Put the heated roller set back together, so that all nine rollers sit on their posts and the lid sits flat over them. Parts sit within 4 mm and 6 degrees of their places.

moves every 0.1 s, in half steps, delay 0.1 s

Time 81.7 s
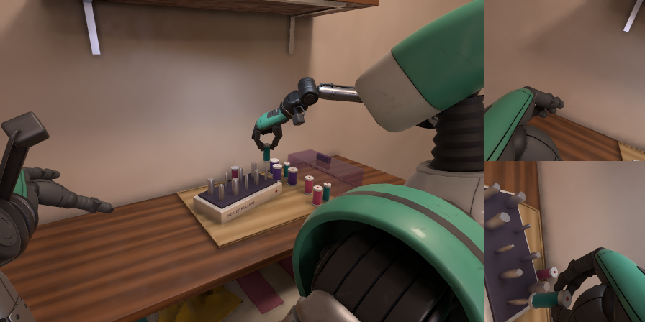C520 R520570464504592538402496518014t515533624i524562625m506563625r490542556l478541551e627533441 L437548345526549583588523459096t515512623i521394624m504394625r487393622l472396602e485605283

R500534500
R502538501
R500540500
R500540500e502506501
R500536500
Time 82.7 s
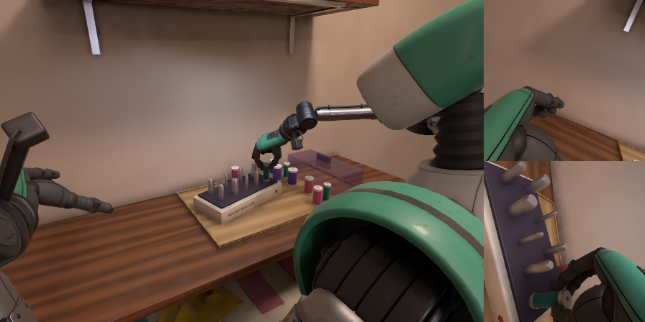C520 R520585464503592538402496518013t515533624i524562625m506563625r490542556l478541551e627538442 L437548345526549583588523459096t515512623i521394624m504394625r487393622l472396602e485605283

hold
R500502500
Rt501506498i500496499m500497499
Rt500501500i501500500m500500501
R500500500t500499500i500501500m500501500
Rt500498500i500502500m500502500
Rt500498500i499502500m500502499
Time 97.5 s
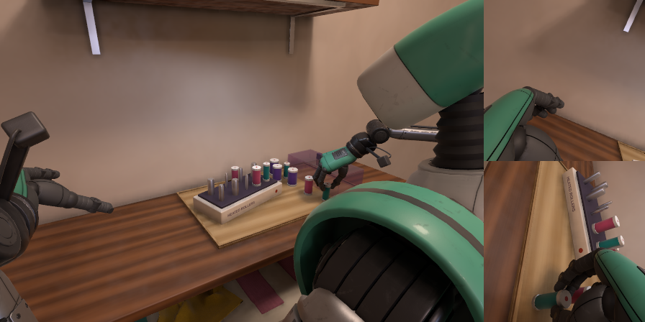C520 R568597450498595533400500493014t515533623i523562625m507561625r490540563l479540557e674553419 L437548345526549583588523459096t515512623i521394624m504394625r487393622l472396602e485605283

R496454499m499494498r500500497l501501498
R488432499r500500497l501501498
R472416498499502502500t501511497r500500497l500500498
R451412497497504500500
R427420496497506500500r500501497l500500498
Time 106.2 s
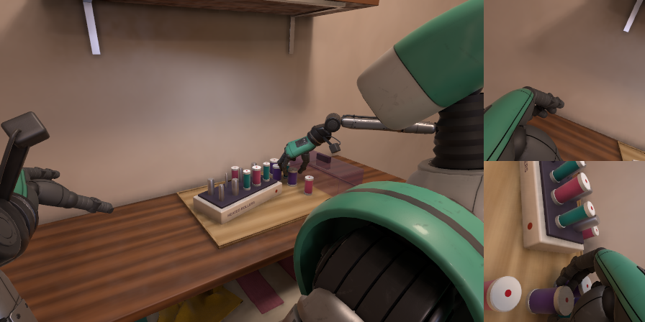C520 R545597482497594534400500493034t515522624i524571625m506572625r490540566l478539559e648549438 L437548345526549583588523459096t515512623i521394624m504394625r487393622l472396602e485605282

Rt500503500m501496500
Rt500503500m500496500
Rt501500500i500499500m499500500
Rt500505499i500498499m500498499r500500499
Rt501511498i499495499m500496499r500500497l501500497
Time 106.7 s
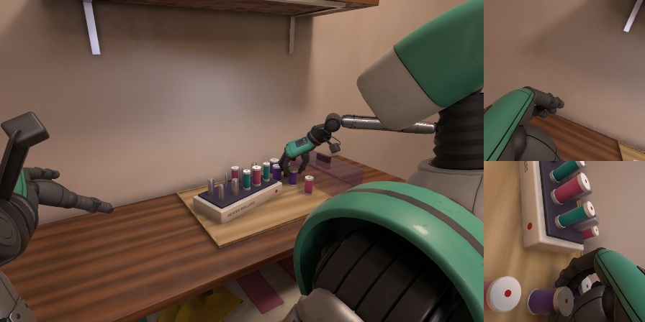C520 R545597482497594534400500493030t515523624i524568625m506569625r490540566l478539559e648549438 L437548345526549583588523459096t515512623i521394624m504394625r487393622l472396602e485605282

Rt501514497i499494498m500494498
R501492498r500500497e500492500
R501478498t501513497i499492498m500493498r500500497l501501498e497486500
R498456499l501501498
R497432498r500500497l500501498
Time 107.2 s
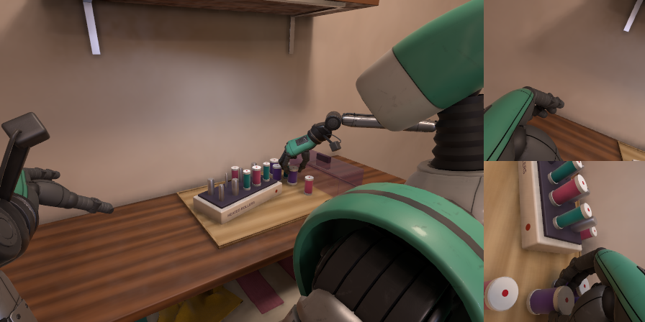C520 R545595482497594534400500493027t515525624i523567625m506568625r490540561l479540556e648547438 L437548345526549583588523459096t515512623i521394624m504394625r487393622l472396602e485605282

R491416489
R479408478r500501497l500500498
R461410465498500499500
R446420455t500513497l500501498
R437436446497500500500r499501498e449464511
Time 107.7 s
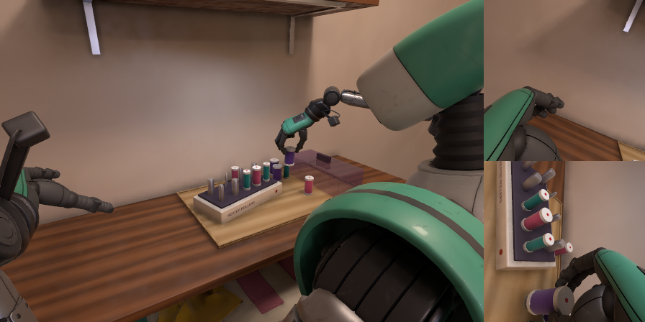C520 R538572476498594534400500492027t515525624i523567625m506567625r490541558l479540552e642540440 L437548345526549583588523459096t515512623i521394624m504394625r487393622l472396602e485605282

R432448440e448462505
R428458435e441462505
R425470433497500500500t501513497r500502499l500501499e436470504
R422474431e433474502
R422482431497500500500e431474498
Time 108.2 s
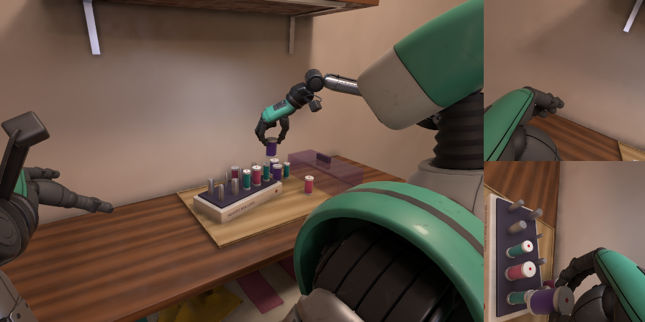C520 R521563462497595532400500493026t514525624i523567625m506568625r490542556l478542551e630533441 L437548345526549583588523459096t515512623i521394624m504394625r487393622l472396602e485605282

R420488429e426476494
R419494431499500502500e426476490
R425502433498498503500
R434510441
R449514454497500500500
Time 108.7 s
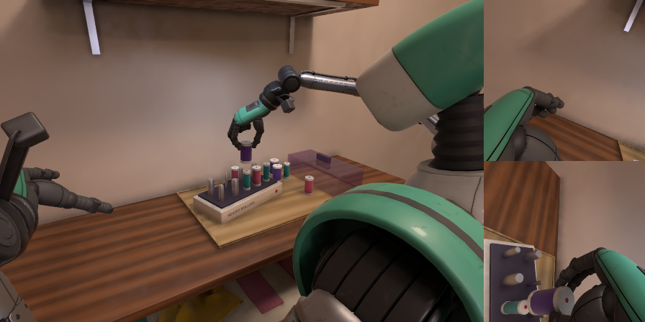C520 R500562443496595530400499492026t514525624i523567625m506568625r490543556l478542551e608527439 L437548345526549583588523459096t515512623i521394624m504394625r487393622l472396602e485605282

R466518472
R484516484
hold
hold
hold
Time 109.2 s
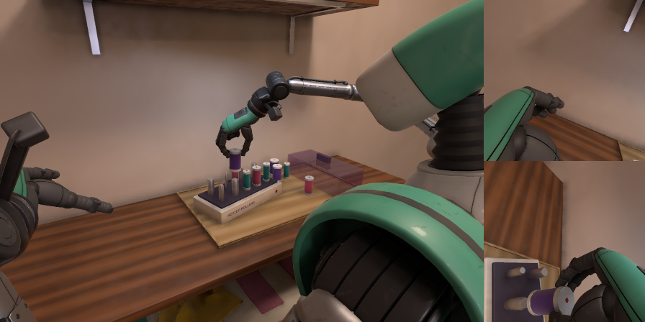C520 R495565439497596529400499492026t514525624i523567625m506568625r490543556l478542551e603528438 L437548345526549583588523459096t515512623i521394624m504394625r487393622l472396602e485605282

hold
R497512500498500499500
R496526502498500496500t502514497
R496538502
R497538500e498510503
R500542500e502508504
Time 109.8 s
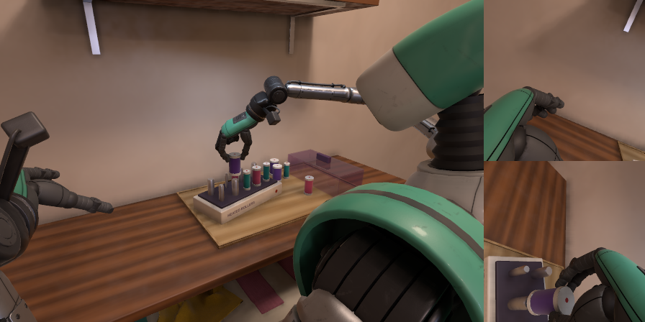C520 R494570440498596528400501492026t515525624i523567625m506568625r490543556l478542551e602530439 L437548345526549583588523459096t515512623i521394624m504394625r487393622l472396602e485605282

R503546500
R501550498
R500548500
R500542500
R500532500
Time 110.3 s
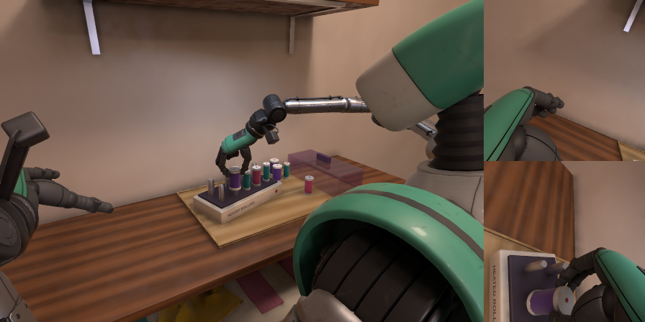C520 R494581440498596528400501492026t515525624i523567625m506568625r490543556l478542551e603533440 L437548345526549583588523459096t515512623i521394624m504394625r487393622l472396602e485605282

R500518500
hold
hold
hold
Rt501507498i500497499m500497499
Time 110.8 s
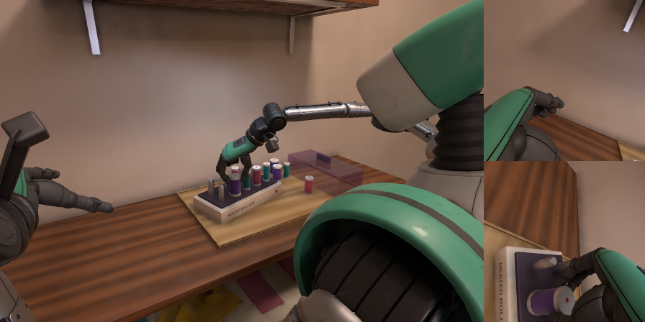C520 R494585439498596529400500492028t515525624i524567625m506568625r490543556l478542551e603535440 L437548345526549583588523459096t515512623i521394624m504394625r487393622l472396602e485605282

Rt501500500i500500501m500500501
Rt500499500i500501500m500501500
Rt500499500i500502500m500502500
Rt500498500i500502499m500503499
Rt500498500i500503500m500503500
Rt500495500i500505500m500505500r500498504l501498502
Rt500496500r500499504l500499502
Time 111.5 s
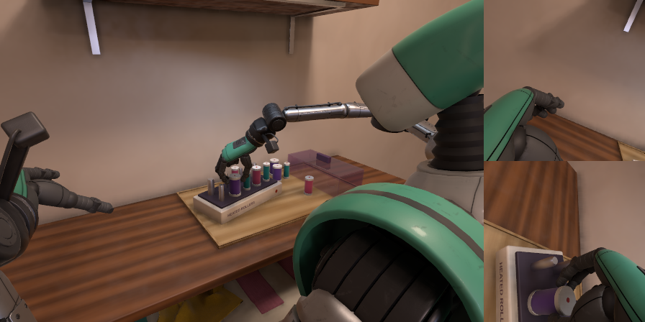C520 R494585440498596528400501492035t515521624i524571625m506572625r490543556l478542551e603535440 L437548345526549583588523459096t515512623i521394624m504394625r487393622l472396602e485605282

Rr500498507l500499504
Rl500499503
Ri500501500r500500504l501497504
Rr500500502l501498503
Rr500500502l501499504
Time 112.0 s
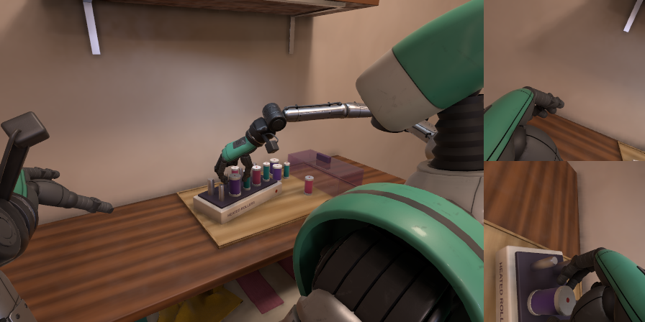C520 R494585440498596528400501492040t514519624i524574625m506574625r490541563l478539556e603535440 L437548345526549583588523459096t515512623i521394624m504394625r487393622l472396602e485605282

R500498500
R500490500r500500502
R500478500r500499501
R508462503
R520450507e523478499
R545452517e544480504
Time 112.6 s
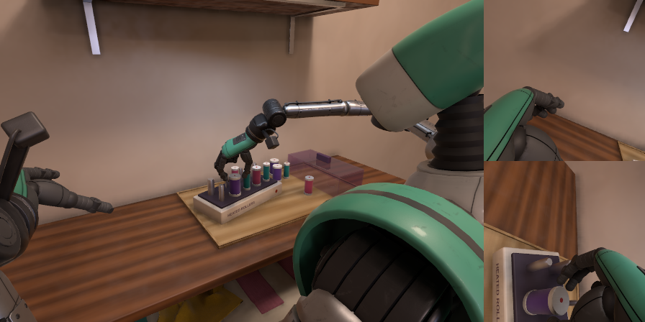C520 R495580440498596528400500492041t514518624i524575625m506575625r490540566l479539560e604533440 L437548345526549583588523459096t515512623i521394624m504394625r487393622l472396602e485605282

R575470528502500501500e574492510
R596492538e594508509
R602498542503500500500
R602504542
R601506541
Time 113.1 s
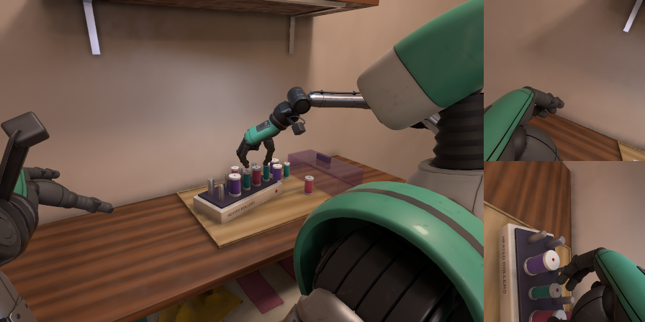C520 R516575448498595530400500492041t515518624i524575625m506575625r490540566l479539560e627534442 L437548345526549583588523459096t515512623i521394624m504394625r487393622l472396602e485605282

R601510541501500498500
R601512541503500500500
R601516541e595528476
R599524540e588530469
R591530537501502498500e577532466
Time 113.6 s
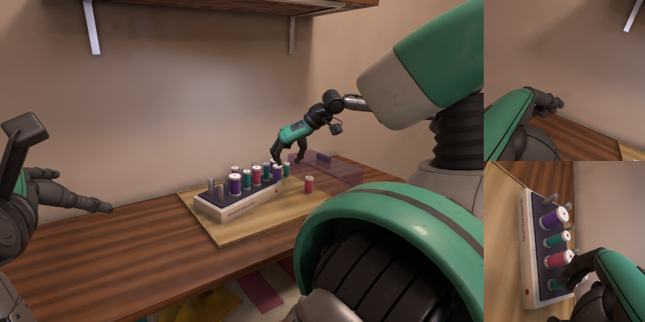C520 R539578457497595532400500492041t515518624i524575625m506575625r490540566l479539560e647541438 L437548345526549583588523459096t515512623i521394624m504394625r487393622l472396602e485605282

R578538532e566530468
R557538523
R532536513500500500500
R514526505
hold
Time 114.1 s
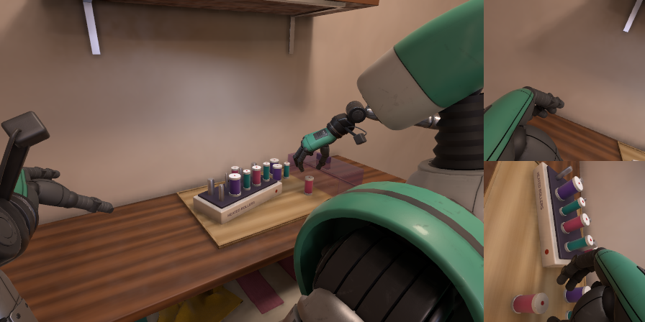C520 R556587463497595532400500493041t515518624i524575625m506575625r490540566l479539560e662548430 L437548345526549583588523459096t515512623i521394624m504394625r487393622l472396602e485605282

hold
hold
hold
R497510500t501501500
R497522500t501506500i500498500m500498500r500500499l500501499
R497532500t500502500i500499500r500501500l500501500
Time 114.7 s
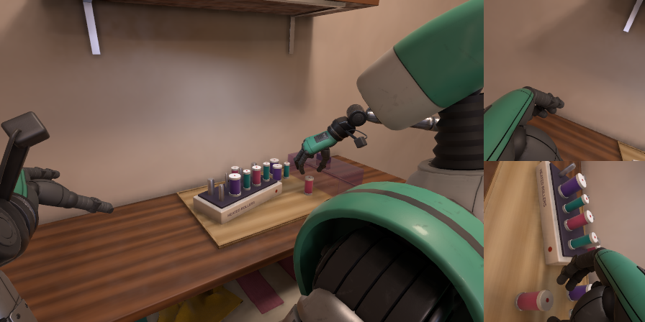C520 R556589464498595532400500493040t515519624i524575625m506575625r490540566l479539560e662548430 L437548345526549583588523459096t515512623i521394624m504394625r487393622l472396602e485605282

R500534500t500503500i500499500
R500532500t500508499i500496500m500496499r500500498l500500499
R500526500t500501500i500500501m500499500r500499500l500499500
R500514500t500498500i500499500r500500501
Rm500502501l500500501
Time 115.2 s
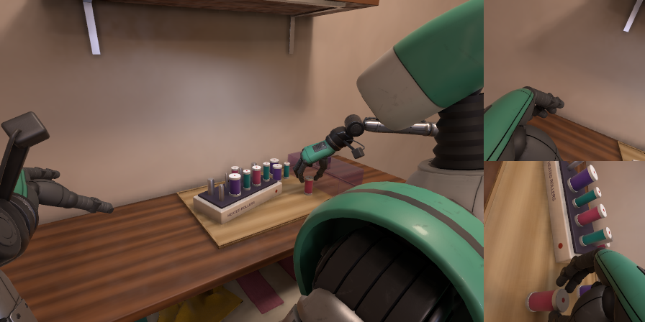C520 R556596464498595532400500493030t515526624i524572625m506571625r490540565l479539559e662549430 L437548345526549583588523459096t515512623i521394624m504394625r487393622l472396602e485605282

hold
hold
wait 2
Rt500505500i500496500m500495500
hold
Ri500496500m500494500
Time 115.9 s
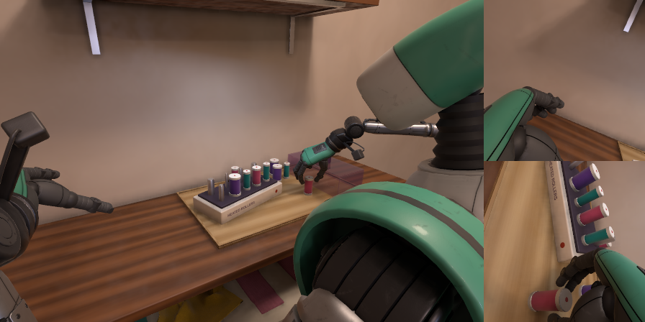C520 R556597464498595532400500493029t515525624i524569625m506569626r490541566l478539560e662549430 L437548345526549583588523459096t515512623i521394624m504394625r487393622l472396602e485605282

Rt500504500i500496500m500494500
Rt500503500i500496500
Rt500503500i500496500
Rt500501500i499500500m500498499
Rt500507498i499498499m500496498r500500498l501500499
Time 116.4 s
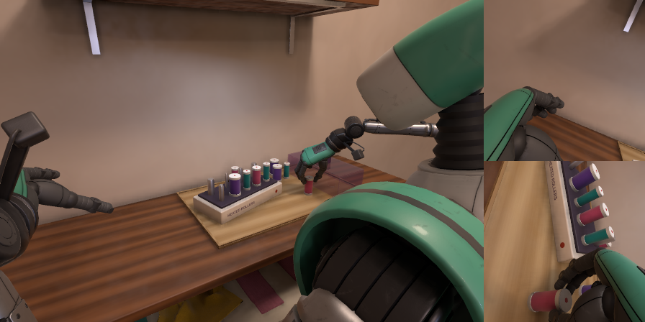C520 R556597464498595532400500493022t515527624i524565625m506564626r490541566l478539560e662549430 L437548345526549583588523459096t515512623i521394624m504394625r487393622l472396602e485605282

Rt501512496i499496498m500494497r500500497l501500497
Rt501514496i500495498m500494497
R500492500i500494499m499493498r500500497l501500497
R501478498r500500497l501500497
R495454497
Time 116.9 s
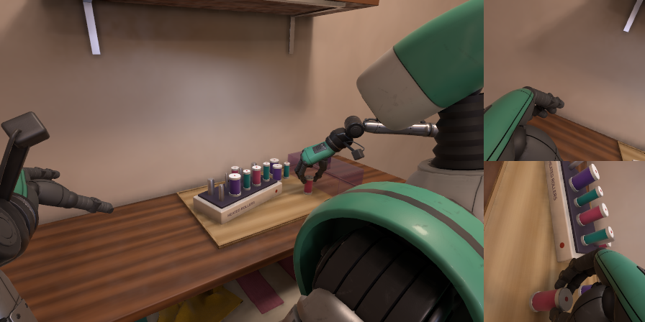C520 R556595464497595532400500493019t516529624i524565625m506563625r490540562l479539556e662549430 L437548345526549583588523459096t515512623i521394624m504394625r487393622l472396602e485605282

R489430492500498500500r500500497l500500498
R470416484r500500497l500500498
R450414474498496499500e454464527
R429424462498494499500t500512497r500501497l500501498e435458533
R417436459497494500500e427454527
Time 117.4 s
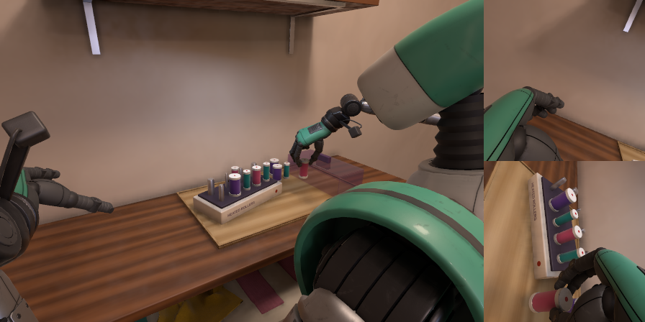C520 R548578460497595532400500491019t516529624i524564625m506563625r491540559l479539553e657545433 L437548345526549583588523459096t515512623i521394624m504394625r487393622l472396602e485605282

R410450454497494500500
R406458454497494500500
R403466450497492500500r499501499l500501499
R402472448497492500500e404466511
R401478450497492500500e406470505
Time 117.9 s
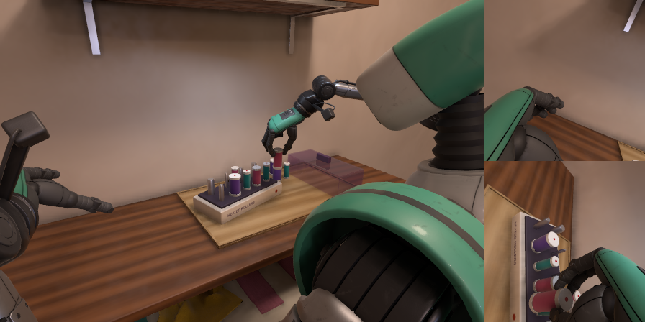C520 R525567449496596529401500485019t515529624i524564625m506563625r490542557l479541551e636534440 L437548345526549583588523459096t515512623i521394624m504394625r487393622l472396602e485605282

R399482449499492502500e403472498
R399488449499492502500r500501499l500501500e401476492
R399490449498492503500e403480486
R404496452496494502500
R413498456497494500500
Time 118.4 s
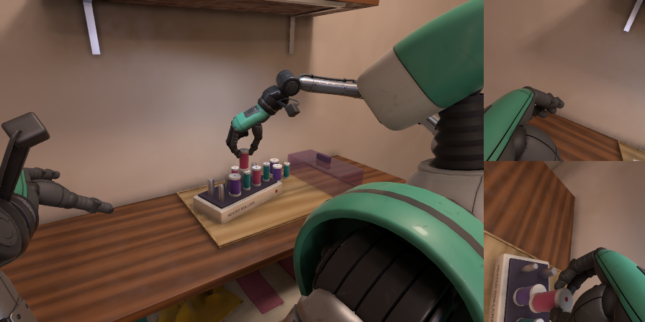C520 R499564436494596527402499478019t515529624i524564625m506563625r490543556l478542551e610527439 L437548345526549583588523459096t515512623i521394624m504394625r487393622l472396602e485605282

R432502465499494502500
R453506477
R475506487
hold
hold
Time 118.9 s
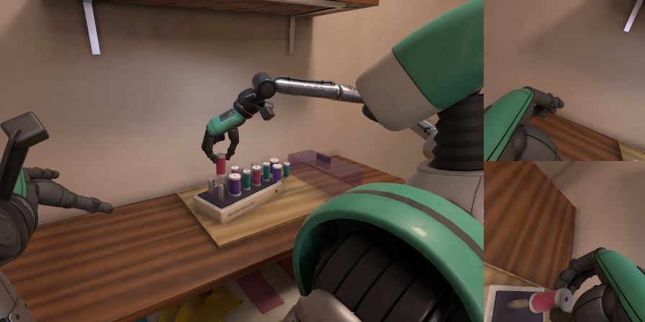C520 R485565430492596525403499475019t515529624i524564625m506563625r490543556l478542551e594528436 L437548345526549583588523459096t515512623i521394624m504394625r487393622l472396602e485605282

hold
hold
R499512502
R498526503
R498538503498500499500
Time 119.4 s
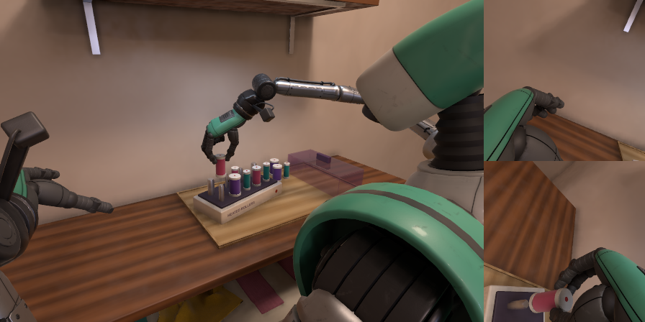C520 R485566430492596525403499475019t515529624i524564625m506563625r490543556l478542551e595528436 L437548345526549583588523459096t515512623i521394624m504394625r487393622l472396602e485605282

R499540502e502510504
R500544500
R502544501
R502550501
R500548500
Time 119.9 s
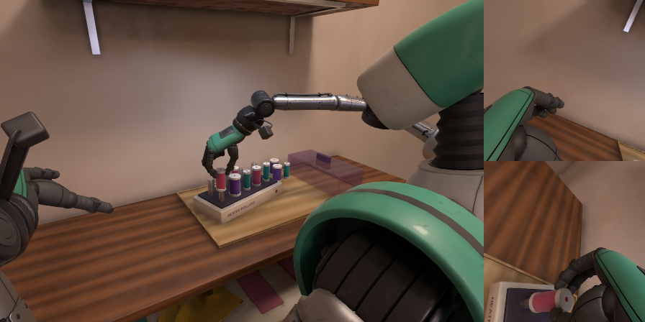C520 R485577430493597525403499475019t515529624i524564625m506563625r490543556l478542551e595532437 L437548344526549583588523459096t515512623i521394624m504394625r487393622l472396602e485605282

R500542500
R500532500
R500518500
hold
hold
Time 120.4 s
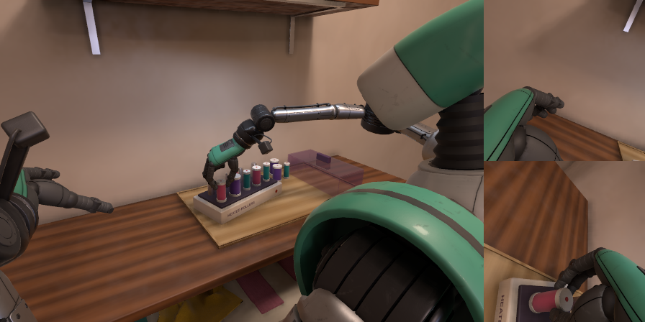C520 R485585430492597525403498475019t515529624i524564625m506563625r490543556l478542551e595536438 L437548344526549583588523459096t515512623i521394624m504394625r487393622l472396602e485605282

hold
Rt500506499i499497499m500497499
Rt500501500i500500501m500500501
Rt500499500i500501500m500501500
Rt500499500i500502500m500502500
Rt500498499i500502499m500502499
Rt500497500i500503500m500503500
R500498500t500491500i500508500m500510500r500500503l500498503
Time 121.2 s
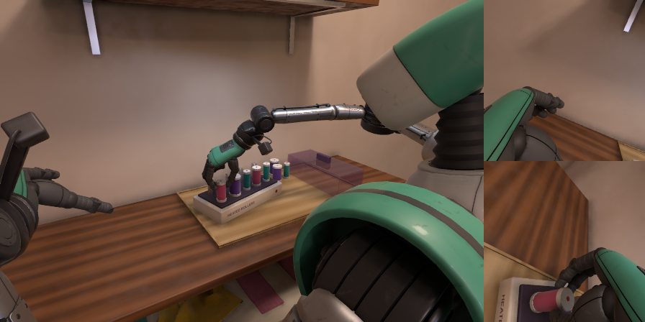C520 R485586430493597525403499475025t515526624i524567625m506566625r490543556l478542551e595536438 L437548345526549583588523459096t515512623i521394624m504394625r487393622l472396602e485605282

Ri500508500m500510500r500499504l500499503
Rr500498507l501498506
Ri500503500l500500504
Rm501501500r500500504
Rr500500502l500500502
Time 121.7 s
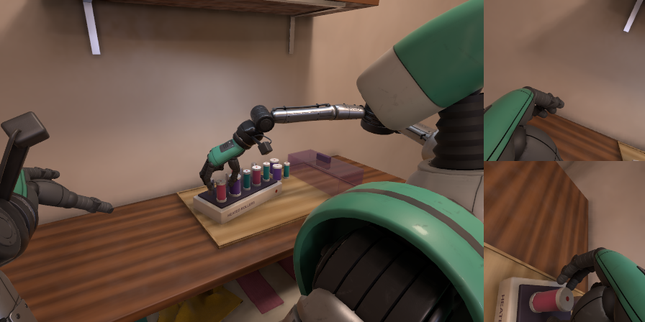C520 R485586430492597525403499475041t515518624i524575625m506575625r490541563l478540557e595536438 L437548345526549583588523459096t515512623i521394624m504394625r487393622l472396602e485605282

Rr500500502
hold
Rr500500502l501500501
hold
R500490500l500499501
R500478500l500499501e498486496
R505458503r500499500e505478496
R512442514500502500500e514474498
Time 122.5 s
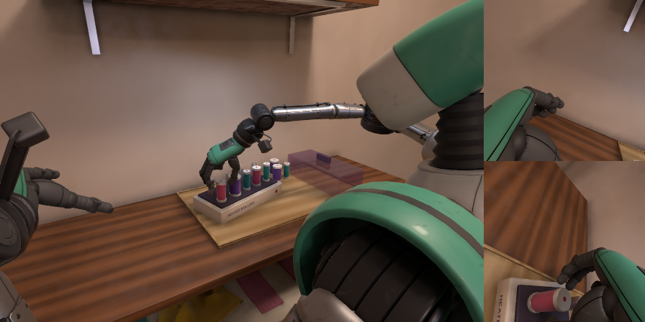C520 R485584430492597525403499475042t515518624i524575625m507576625r490541566l478539559e595535438 L437548345526549583588523459096t515512623i521394624m504394625r487393622l472396602e485605282

R529440535502508501500
R547456562504514501500
R563480581504516498500
R567490589504518498500
R566496590503518500500e561504514
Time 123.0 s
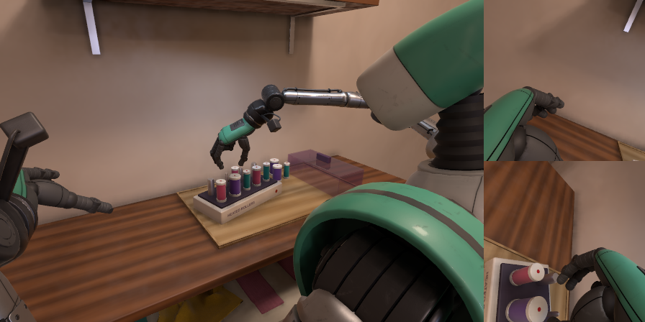C520 R495572444495596528401499484042t515518624i524576625m507576625r490540566l478539560e607531440 L437548345526549583588523459096t515512623i521394624m504394625r487393622l472396602e485605282

R567500589504518501500e563500508
R567504589506518499500
R569508587506518499500
R566512587504518498500
R566516587504518498500e547512503
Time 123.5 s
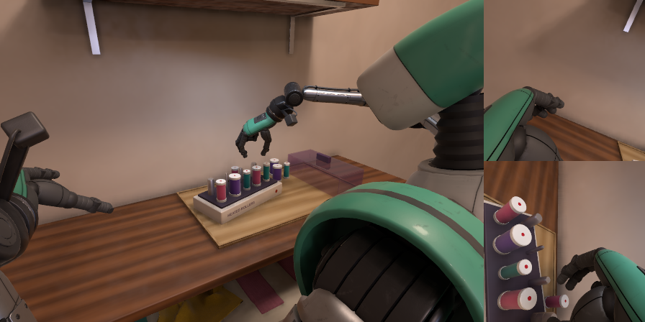C520 R511573464499595531400500499042t515518624i524576625m507576625r490540566l478539560e619533442 L437548344526549583588523459096t515512623i521394624m504394625r487393622l472396602e485605282

R564522586506518499500e543510501
R562528585504518501500e543512498
R558538577504516501500e533522501
R549546566503514500500e526522501
R535552544501510498500
